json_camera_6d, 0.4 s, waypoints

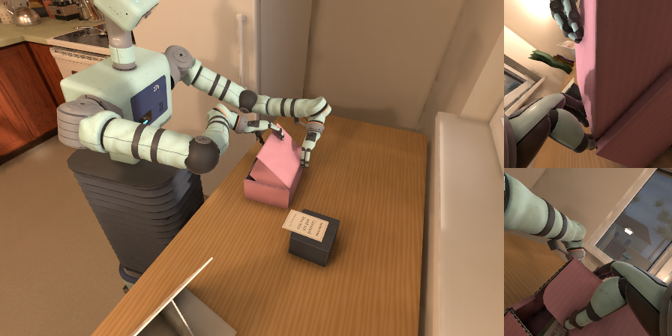R 72 -101 1019, 54 60 58, 83 -29 -47, 64, tips 13 0 106, 17 77 107, 4 77 105. L 197 -18 1048, 0 88 48, 34 -45 83, 22, tips 13 -22 104, 18 -56 105, 4 -57 105. Base. Camera 1497, -2 -77 -63
{"right": {"position": [0.072, -0.101, 1.019], "rotation": [0.116, -0.744, 0.659, 0.831, -0.291, -0.474], "gripper": 0.064, "thumb": [0.013, 0.000, 0.106], "index": [0.017, 0.077, 0.107], "middle": [0.004, 0.077, 0.105]}, "left": {"position": [0.197, -0.018, 1.048], "rotation": [-0.942, -0.158, 0.296, 0.336, -0.452, 0.827], "gripper": 0.022, "thumb": [0.013, -0.022, 0.104], "index": [0.018, -0.056, 0.105], "middle": [0.004, -0.057, 0.105]}, "base": [0.000, 0.000, 0.000]}

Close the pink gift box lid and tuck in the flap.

{"right": {"position": [0.069, -0.096, 1.024], "rotation": [0.110, -0.734, 0.670, 0.809, -0.325, -0.489], "gripper": 0.062, "thumb": [0.013, 0.001, 0.106], "index": [0.017, 0.076, 0.106], "middle": [0.004, 0.076, 0.105]}, "left": {"position": [0.196, -0.018, 1.049], "rotation": [-0.941, -0.158, 0.300, 0.339, -0.451, 0.826], "gripper": 0.022, "thumb": [0.013, -0.022, 0.104], "index": [0.019, -0.056, 0.105], "middle": [0.003, -0.057, 0.105]}, "base": [0.000, 0.000, 0.000]}
